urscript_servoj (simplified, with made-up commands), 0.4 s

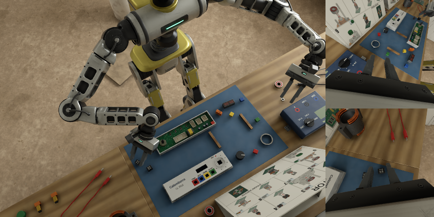R joints 44 62 -66 124 -152 107 117, 390 -365 899, 29 -59 -76, -90 -44 0, 36. L joints 41 54 -31 86 -76 74 -58, 515 257 981, 26 -72 -64, -94 -34 0, 29. Torso joints 435. Base. Camera 767 -363 1958, -43 17 -89, 51 86 -9
right: servoj([0.7627, 1.0865, -1.1457, 2.1641, -2.6564, 1.8754, 2.0434])
right: rq_move(171)
left: servoj([0.7102, 0.9502, -0.5355, 1.4961, -1.3311, 1.2853, -1.0078])
left: rq_move(188)
set_torso([0.435])
set_base([0.000, 0.000, 0.0000])

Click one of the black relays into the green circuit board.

right: servoj([0.7460, 1.0828, -1.1562, 2.1492, -2.6760, 1.8543, 2.0503])
set_base([0.000, 0.000, -0.0001])
